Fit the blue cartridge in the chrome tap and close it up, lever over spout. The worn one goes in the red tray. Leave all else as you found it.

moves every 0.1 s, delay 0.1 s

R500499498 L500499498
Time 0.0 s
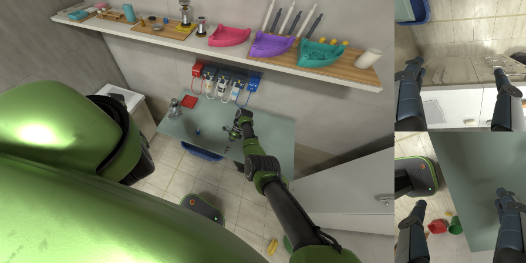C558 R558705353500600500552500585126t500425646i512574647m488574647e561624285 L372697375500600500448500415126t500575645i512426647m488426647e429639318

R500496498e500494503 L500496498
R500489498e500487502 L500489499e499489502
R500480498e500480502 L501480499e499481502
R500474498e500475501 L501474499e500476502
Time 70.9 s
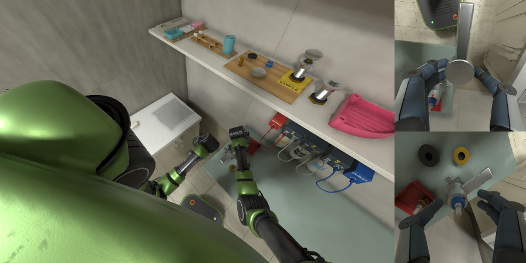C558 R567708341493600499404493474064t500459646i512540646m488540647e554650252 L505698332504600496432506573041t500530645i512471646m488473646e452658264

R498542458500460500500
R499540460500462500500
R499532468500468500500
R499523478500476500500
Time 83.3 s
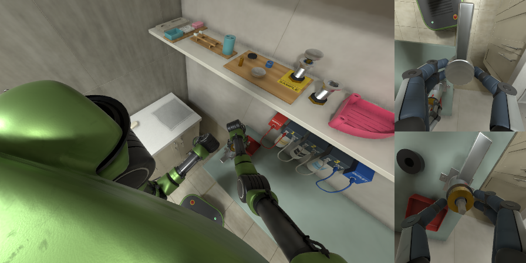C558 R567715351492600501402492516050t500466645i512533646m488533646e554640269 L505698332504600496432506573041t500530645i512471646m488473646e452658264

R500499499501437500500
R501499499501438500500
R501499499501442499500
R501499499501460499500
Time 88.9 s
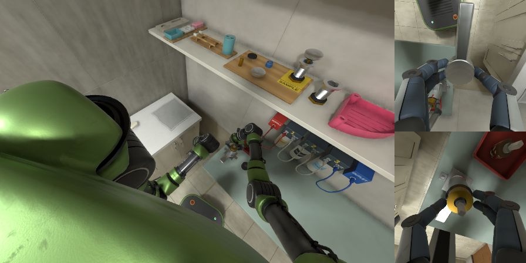C558 R567715351508600500600492501049t500466645i512532646m488533647e564640267 L505698332504600496432506573041t500530645i512471646m488473646e452658264

R499498498500437500500
R499498498500437500500
R499498498499437500500
R500499498499437500500
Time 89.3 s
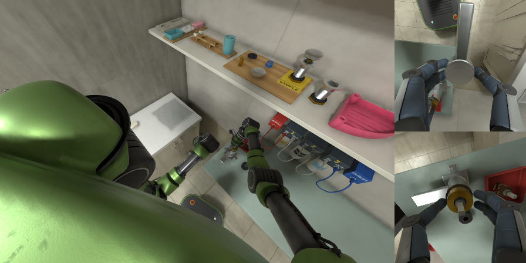C558 R567715351506600505576492564050t500466645i512533646m488533647e564634276 L505698332504600496432506573041t500530645i512471646m488473646e452658264

R500499498499437500500
R501499498500437500500
R500498497500437500500
R501498498500437500500
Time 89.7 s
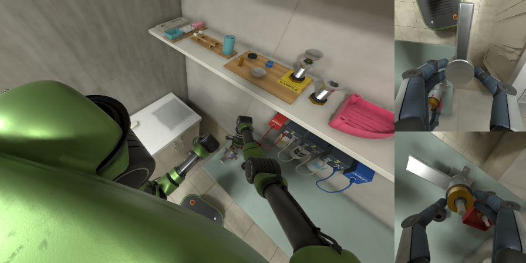C558 R567715351500600508498492600050t500466645i512533646m488533647e560627283 L505698331504600496432506573041t500530645i512471646m488473646e452658264

R500499498499437500500
R501499498500437499500
R501499499500437499500
R501499498500437499500
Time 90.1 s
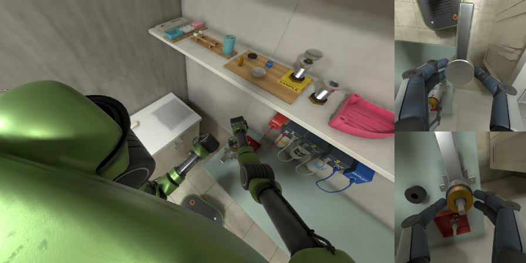C558 R567715351494600505428492569050t500466645i512533646m488533647e556634277 L505698332504600496432506573041t500530645i512471646m488473646e452658264

R500499499500437500500
R500499499500437500500 Lm500520494
R501499499500437499500
R500500499501437499500
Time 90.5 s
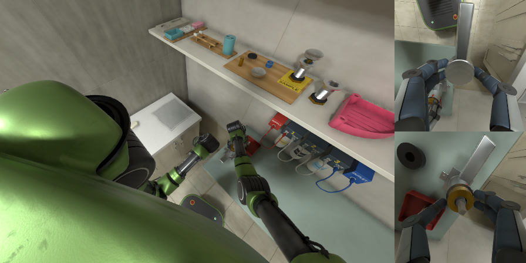C558 R567715351492600499400492497050t500466645i512533646m488533647e554642266 L505698332504600496432506573041t500530645i512471646m488473646e452658264

R500500499501437500500
R500499499501438500500
R501499499501442500500
R501499499501460499500
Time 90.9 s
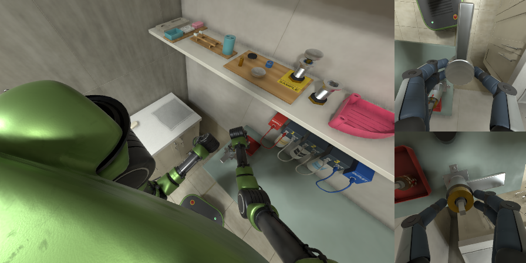C558 R567715351494600494431492428050t500466645i512533646m488533647e555648256 L505698332504600496432506573041t500530645i512471646m488473646e452658264

R501499499501479499500
R500499499
hold
hold
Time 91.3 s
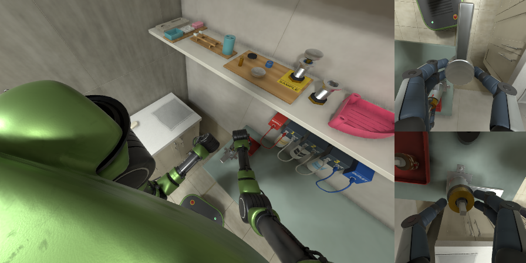C558 R567715351496600494446493416050t500466645i512533646m488533647e556649254 L505698332504600496432506573041t500530645i512471646m488473646e452658264

R500500499500501500500t500503500i500497500m500496500
R500499499500502500500t500504500i500496500m500495500
R500499499500503500500m500495500
R500499498500503500500t500504500i500496500m500495500
R500499499500503500500t500504500i500501500m500501500
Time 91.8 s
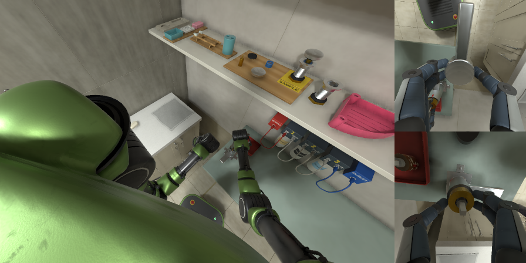C558 R567715351496600494444493417044t500469645i512530646m488530647e556649254 L505698332504600496432506573041t500530645i512471646m488473646e452658264

R500499499500506500500t500500501i500500501m500499500
R500500499500524500500t500507498i500494499m500493498
R500500498500544500500t500515495i500487497m500486496
R501499498500557500500t500522492i500483495m500482495
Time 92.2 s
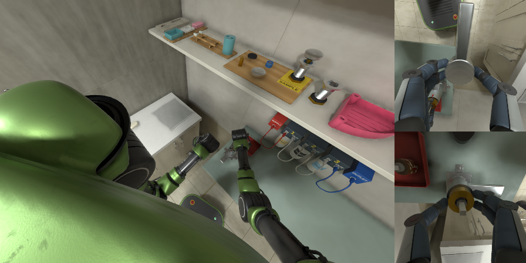C558 R567715351495600495430492429041t500471645i512529647m488529646e555648257 L505698332504600496432506573041t500530645i512471646m488473646e452658264

R501499498500561500500i500485496
R500498498500563500500i500484496m500482496
R500498498500563499500t500520494
R500498498500563499500
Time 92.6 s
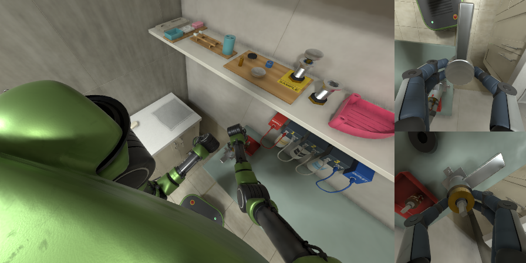C558 R567716351492600499401492488039t500472644i512528646m488528646e554644264 L505698332504600496432506573041t500530645i512471646m488473646e452658264

R500498498500563500500
R500498498500563500500
R499498499499563500500
R499498499499563501500
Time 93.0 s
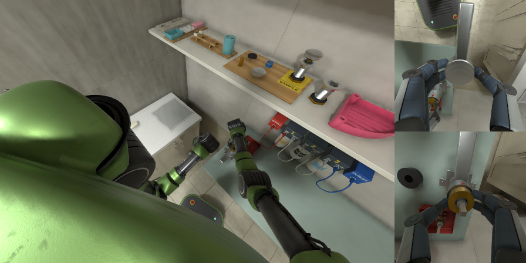C558 R567716351495600506428492569039t500472644i512528646m488528646e556633278 L505698332504600496432506573041t500530645i512471646m488473646e452658264

R500498499500563501500
R500498499500563501500
R500498499500564501500
R500498499500564501500
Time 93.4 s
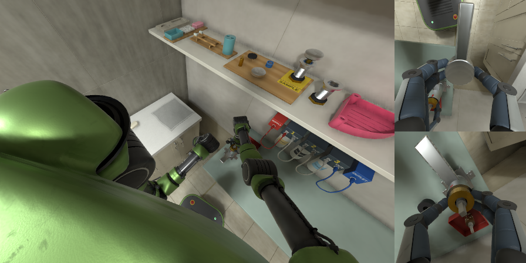C558 R567716350500600507488493599039t500472644i512528646m488528646e559627283 L505698332504600496432506573041t500530645i512471646m488473646e452658264

R500499499501564501500
R500499500501563501500
R500499500501563501500
R500499500501564501500
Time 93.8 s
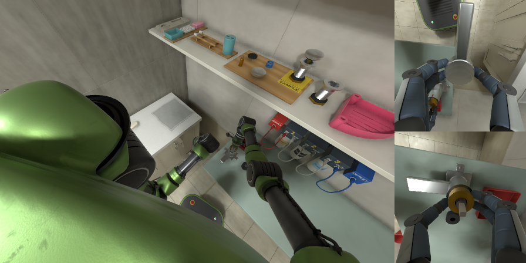C558 R566716350506600505562492578039t500472645i512528646m488528646e563630280 L505698331504600496432506573041t500530645i512471646m488473646e452658264

R501498500501564501500
R501498500502564501500
R501499500502564501500
R501499499502564500500
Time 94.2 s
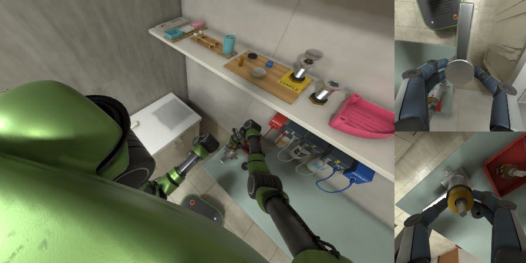C558 R566716351508600500599492511039t500472645i512527646m488527646e564639270 L505698331504600496432506573041t500530645i512471646m488473646e452658264

R501499499502564500500
R501499499502563500500
R501498499502559500500
R501498499502541500500
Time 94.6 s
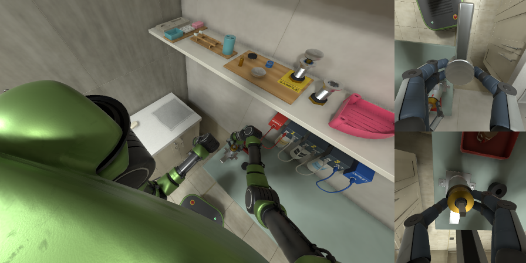C558 R566716351506600494578492437039t500471645i512527646m488527646e562646258 L505698331504600496432506573041t500530645i512471646m488473646e452658264

R501498499501521500500
hold
hold
hold
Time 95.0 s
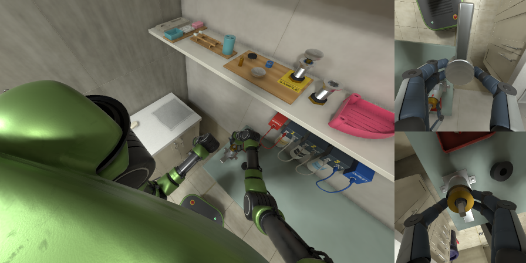C558 R566716351503600493550492414039t500471645i512527646m488527646e561648255 L505698331504600496432506573041t500530645i512471646m488473646e452658264

R500498499501499499500t500516495i500489497m500488496
R500498499501498499500t500506499i500496499m500496499
Rt500499500i500501500m500501500
R500498499501494500500t500498500i500502500m500502500
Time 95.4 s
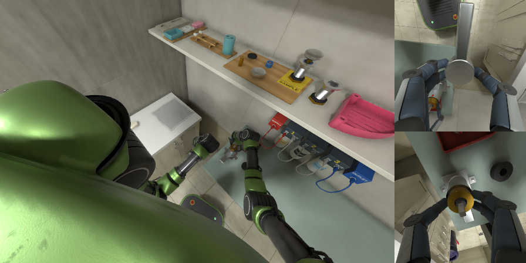C558 R566716351504600493551492414040t500470645i512528646m488528646e560648255 L505698331504600496432506573041t500530645i512471646m488473646e452658264

R500499499501476500500t500497500i500503500m500503500
R500499499500456500500t500497500i500503500m500504500
R500499499500442500500i500503500m500503500
R499499499500438501500
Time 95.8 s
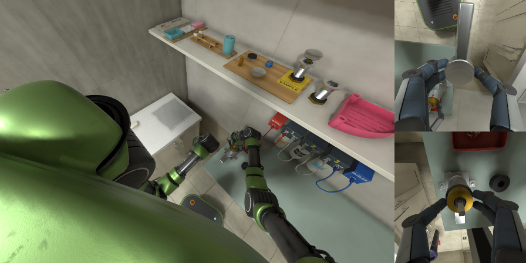C558 R567716351507600495583492445048t500466645i512531647m488532647e563646260 L505698332504600496432506573041t500530645i512471646m488473646e452658264

R499499499500437501500i500502500m500502500
R499499498500437501500
R500499497500437501500
R499498497500437501500
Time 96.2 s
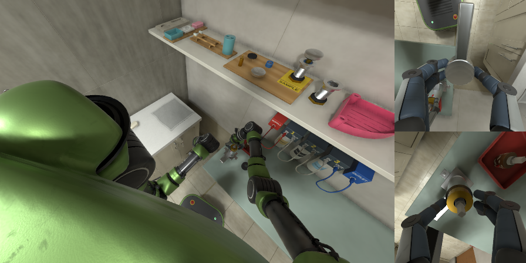C558 R566716351508600501599492511049t500466645i512533647m488533646e564640268 L505698332504600496432506573041t500530645i512471646m488473646e452658264

R500498498500437501500
R500498498500437500500
R500498498500437500500
R500499498500437500500
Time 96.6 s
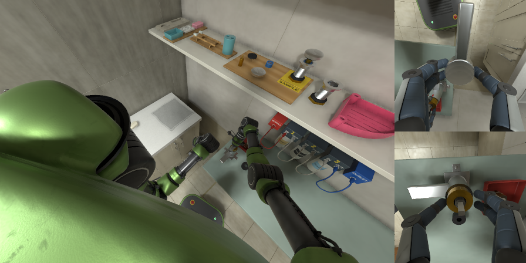C558 R567716351505600506562492578050t500466645i512533647m488533646e564631279 L505698332504600496432506573041t500530645i512471646m488473646e452658264

R500499498499437500500
R500499498499437500500
R500498498500437500500
R501499498500437500500
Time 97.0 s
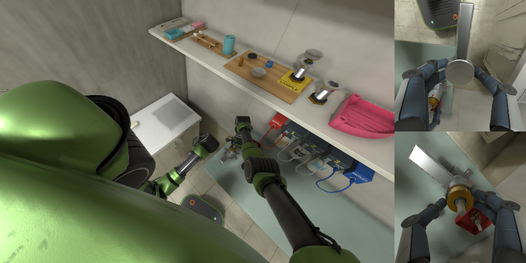C558 R567716351498600507478492597050t500466645i512533647m488533646e559627283 L505698331504600496432506573041t500530645i512471646m488473646e452658264

R501499498500437499500
R501499499500437499500
R501499499500437499500
R500499499500437499500
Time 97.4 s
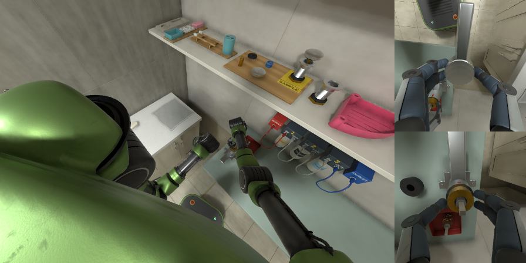C558 R567716351493600504415492553050t500466645i512533647m488533646e555636274 L505698332504600496432506573041t500530645i512471646m488473646e452658264

R500499498500437499500
R500499498500437500500
R500499499500437500500
R500499499501437500500
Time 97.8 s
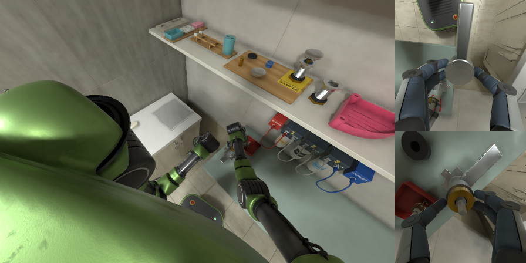C558 R567716351492600497403492477050t500466645i512533647m488533646e554644263 L505698332504600496432506573041t500530645i512471646m488473646e452658264

R500499499501438500500
R501499499501442500500
R501499500501460499500
R501500499501479499500
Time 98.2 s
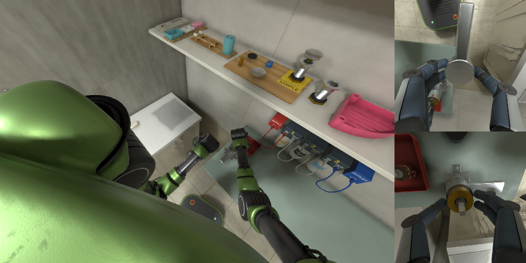C558 R567715351496600494441492420050t500466645i512533647m488533646e556649255 L505698332504600496432506573041t500530645i512471646m488473646e452658264

hold
hold
R500499499
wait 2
R500499499500501500500t500504500i500495500m500495500
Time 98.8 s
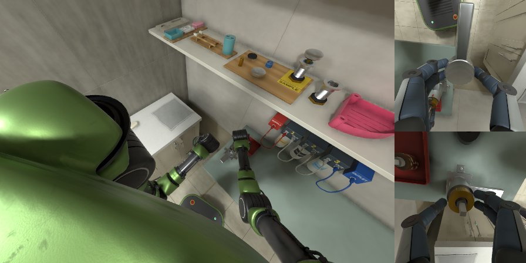C558 R567715351496600494446493416050t500466645i512533647m488533646e556649254 L505698332504600496432506573041t500530645i512471646m488473646e452658264

R500499499500502500500
R500499499500503500500t500504500i500495500m500495500
R500500499500503500500t500504500i500499500m500501500
R500500499500503500500t500504501m500501500
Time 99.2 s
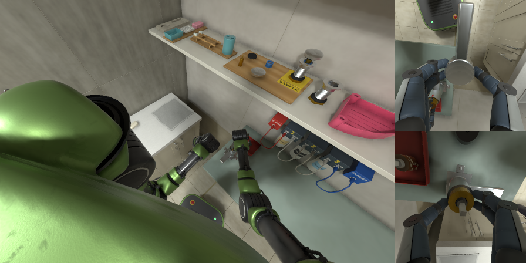C558 R567715351496600494444493418043t500470645i512529647m488530647e556649254 L505698332504600496432506573041t500530645i512471646m488473646e452658264

R500499499500506500500t500503500i500497500m500497500
R500500498500523501500t500510497i500490498m500490498
R500500497500542500500t500518494i500483496m500483496
R500500498500556500500t500520493i500482495m500483496
